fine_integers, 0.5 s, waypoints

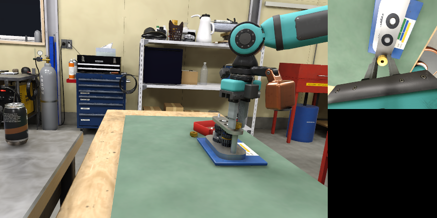R 465 -457 926, 1 0 -100, -99 -12 -1, 27. Camera 951 54 1098, -44 -87 -21, -90 44 5
46539,-45667,92560,-23534,20755,-61,2681

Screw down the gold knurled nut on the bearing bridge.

46519,-45629,92560,-9827,29839,-58,0
